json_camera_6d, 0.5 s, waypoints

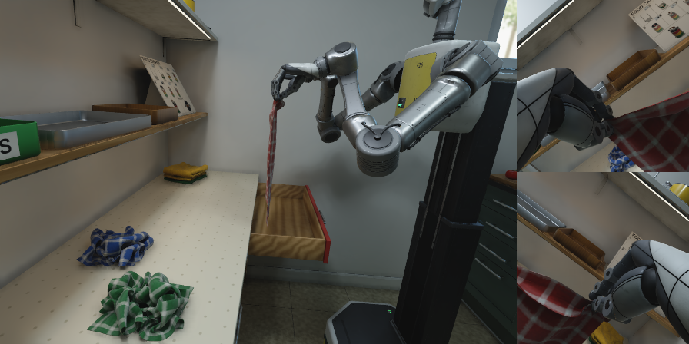R 79 -325 1235, -53 83 18, -84 -50 -20, 0, tips 17 44 134, 26 54 136, 5 53 136, -12 51 131. L 68 -248 949, -52 80 29, 84 54 1, 0, tips 18 -48 133, 28 -57 135, 7 -55 134, -11 -52 132. Base. Camera 1313, 7 -96 -26
{"right": {"position": [0.079, -0.325, 1.235], "rotation": [0.072, 0.259, -0.963, -0.845, -0.497, -0.197], "gripper": 0.000, "thumb": [0.017, 0.044, 0.134], "index": [0.026, 0.054, 0.136], "middle": [0.005, 0.053, 0.136], "ring": [-0.012, 0.051, 0.131]}, "left": {"position": [0.068, -0.248, 0.949], "rotation": [0.144, -0.249, 0.958, 0.841, 0.541, 0.014], "gripper": 0.000, "thumb": [0.018, -0.048, 0.133], "index": [0.028, -0.057, 0.135], "middle": [0.007, -0.055, 0.134], "ring": [-0.011, -0.052, 0.132]}, "base": [0.000, 0.000, 0.000]}

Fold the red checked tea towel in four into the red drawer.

{"right": {"position": [0.077, -0.325, 1.234], "rotation": [0.072, 0.261, -0.963, -0.846, -0.496, -0.198], "gripper": 0.000, "thumb": [0.022, 0.082, 0.113], "index": [0.018, 0.031, 0.124], "middle": [0.005, 0.040, 0.129], "ring": [-0.012, 0.051, 0.131]}, "left": {"position": [0.067, -0.247, 0.949], "rotation": [0.146, -0.251, 0.957, 0.841, 0.541, 0.013], "gripper": 0.000, "thumb": [0.022, -0.080, 0.115], "index": [0.020, -0.036, 0.125], "middle": [0.006, -0.045, 0.129], "ring": [-0.011, -0.053, 0.132]}, "base": [-0.030, -0.047, -0.006]}
